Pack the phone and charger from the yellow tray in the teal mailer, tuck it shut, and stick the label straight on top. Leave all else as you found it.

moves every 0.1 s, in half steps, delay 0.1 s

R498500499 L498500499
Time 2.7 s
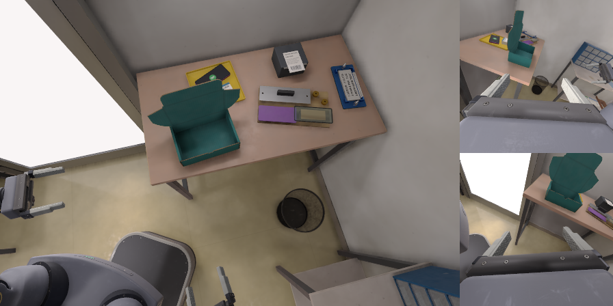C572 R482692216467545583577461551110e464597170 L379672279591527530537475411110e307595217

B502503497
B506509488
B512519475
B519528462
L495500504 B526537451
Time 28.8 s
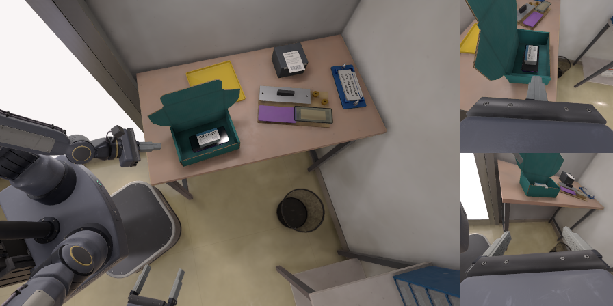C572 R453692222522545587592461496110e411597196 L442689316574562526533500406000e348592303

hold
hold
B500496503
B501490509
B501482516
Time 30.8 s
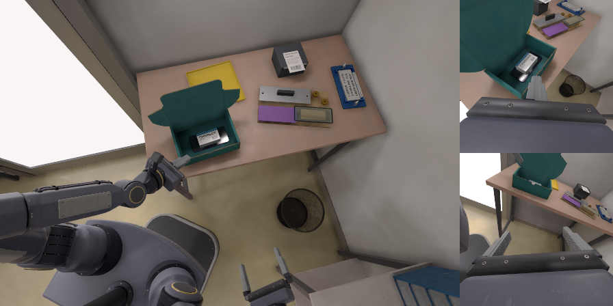C572 R525692231475545586581461544110e499597186 L467689306551561561577500436000e391592249

B507430562
B507434558
B507436558
B506440554
B505446548
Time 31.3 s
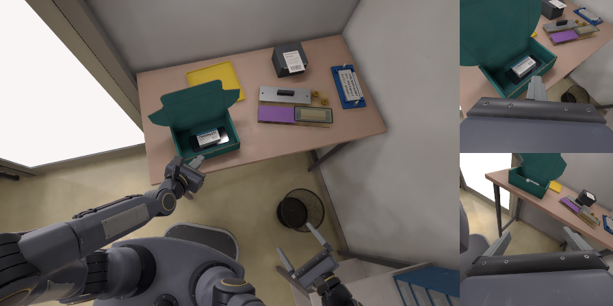C572 R554692248455545577568461562110e542597200 L479689307534562571590500456000e422592232

B504450544
B503457538
B503461535
B503469527
B502475522
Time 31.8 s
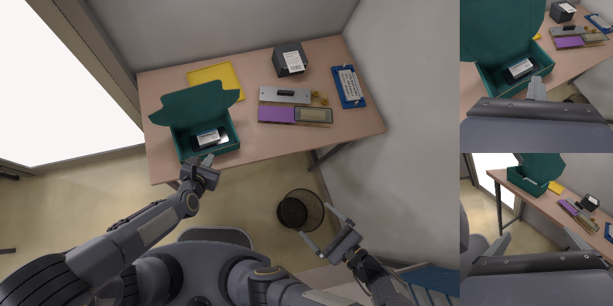C572 R567692259445545571559461571110e561597209 L486689308525561575595500468000e437592227

B501483515
B500490509
hold
hold
hold
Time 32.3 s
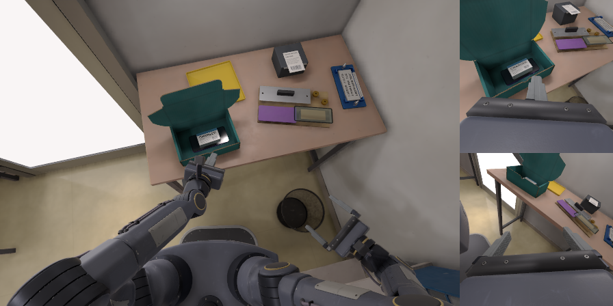C572 R570692263442545568556461573110e568597214 L488689309522561576596500472000e444592225

hold
R476492537496500500460 L479482492497500501540
R450486575488500500460 L455466485497500501540
R435480589487500499460 L443458482497502501540
R439482587487500499464 L445462486495500501540
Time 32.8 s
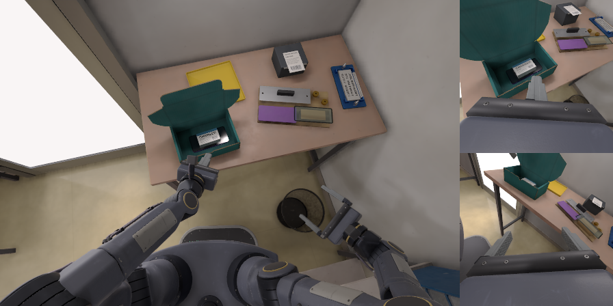C572 R562690276442549565556466576090e563595213 L480683306522563575596500472009e436590218

R442482589487502499500 L450466491495500501540
R443482592487502499500 L452470499496502502540e438502475
R441482591487500499500 L449478507496502502530e434506493
R441480591487500499500 L450480514496502502500e436508501
R438480591487502499500 L449484523496500502500
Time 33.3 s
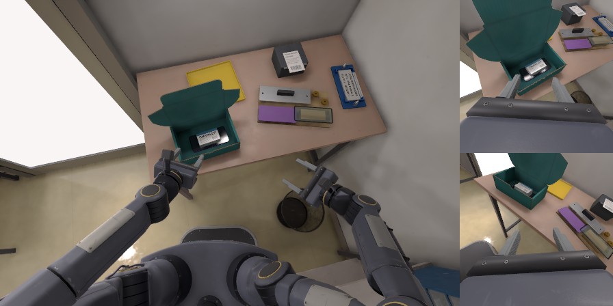C572 R547686300443558558556476579069e565596214 L467676307522566571596500471068e420591212

R438480591487502499500 L450488528496500502500
R442482589487502499500 L453494535495502501500
R442482589488500500500 L453496539495502501500
R440480592488500500500 L451498543496500502500
R441480591488502497500 L454500542496500502500
